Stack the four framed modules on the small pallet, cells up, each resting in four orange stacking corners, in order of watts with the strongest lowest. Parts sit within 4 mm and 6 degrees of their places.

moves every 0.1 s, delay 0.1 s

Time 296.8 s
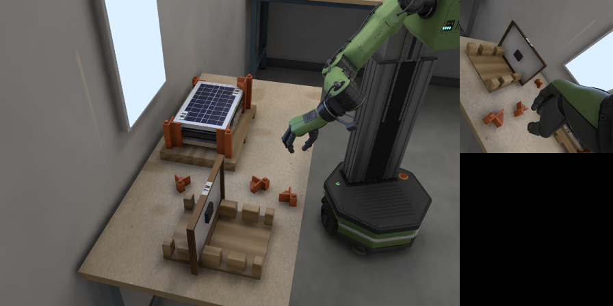C540 R555696494493598517401495491024t515527624i523566625m507566625r490540566e596666560

R494547491487511500500
R494545492486511500500
R495537495489509500500
R497527498493506500500
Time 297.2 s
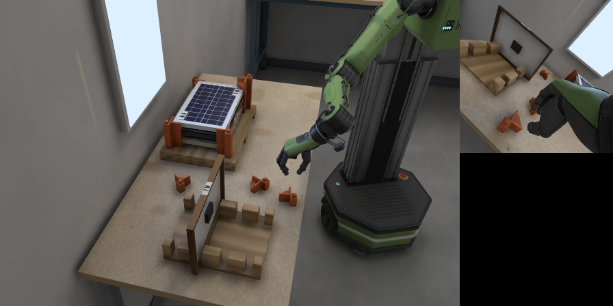C540 R553716490496600499400496509024t515527624i523566625m507566625r490540566e599671561

R499514499496503500500
R501505499
hold
R500500500
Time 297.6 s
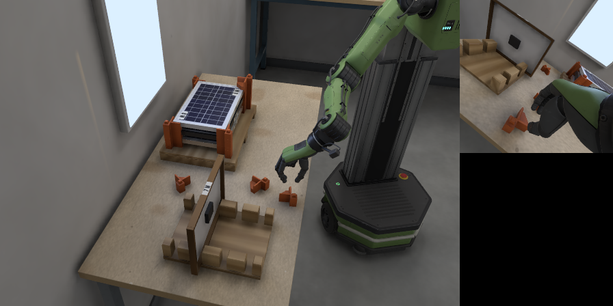C540 R552722490496600494401497513024t515527624i523566625m507566625r490540566e601673561

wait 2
R501510500499499500500
R501521501499499499500
R501526501499499498500
R500523500499499498500
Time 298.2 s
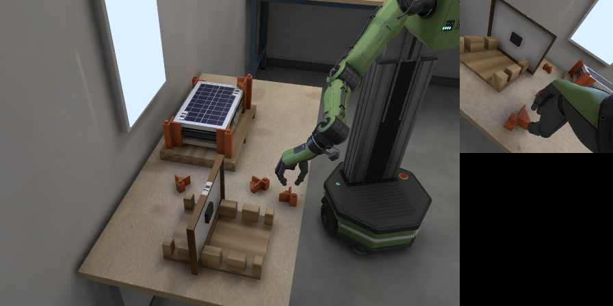C540 R552726490497600493401497512024t515527624i523566625m507566625r490540566e602675562

R500515500
R500505500
hold
hold
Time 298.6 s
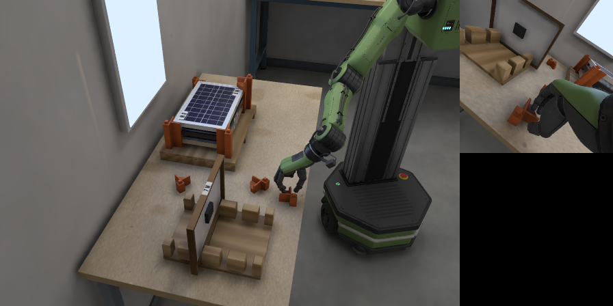C540 R552733490499600492401500511024t515527624i523566625m507566625r490540566e603676561

R500500500t500505500i500496500m500496500
R500500499499500500500
Rt500505500i500496500m500496500
R501501500t500505500i500495500m500496500
Rt500504500m500496500
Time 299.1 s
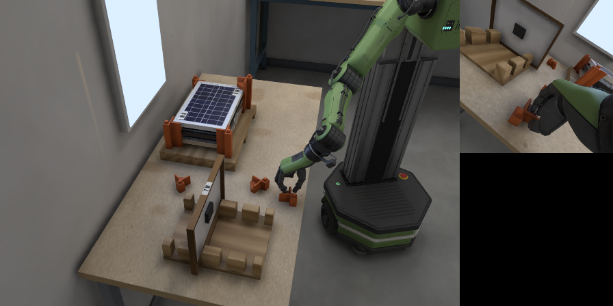C540 R552733489499600492401500511015t515532624i523562625m507562625r490540566e603676561

R500501500t500505500i500495500m500496500
R500501500t500505500i500495500m500496500
R500501500t500505500i500495500m500496500
R500501500t500501500i500498500m499500500
